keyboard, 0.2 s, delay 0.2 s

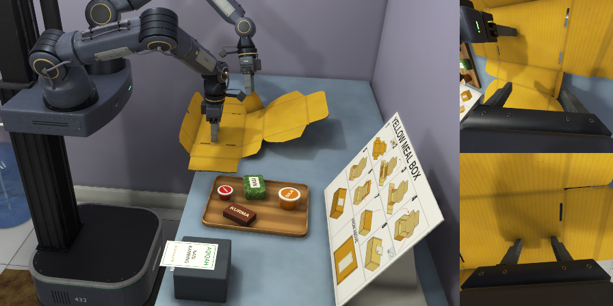R -37 778 1373, 1 100 0, -7 0 -100, 60. L 82 692 1515, 9 90 -43, 15 42 90, 100. Base. Camera 1593, 1 53 85, 100 -2 0

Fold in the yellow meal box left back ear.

L> a15 r19 w32 i1 l1 x40
